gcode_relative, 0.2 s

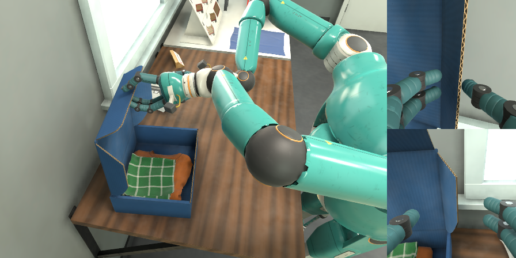R 596 -161 256, 98 2 -17, 2 -100 0, 77, tips 0 -48 145, 12 47 147, -12 47 147. L 669 0 352, 97 0 -25, 25 0 97, 24, tips 0 21 145, 12 -20 147, -12 -20 146. Base. Camera 465 564 825, 5 -69 -72, -100 -8 1

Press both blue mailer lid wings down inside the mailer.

T1 G91 G1 X2.0 Y-4.1 Z1.2 A2.3 B0.1 C1.3 S76.7
T1 M100 (thumb) 0.0 2.3 0.0
T2 G91 G1 X-6.5 Y-0.4 Z1.3 A0.0 B0.0 C0.0 S28.6
T2 M100 (thumb) 0.0 1.6 0.1
T2 M100 (index) 0.0 -1.5 0.2
T2 M100 (middle) 0.0 -1.8 0.0
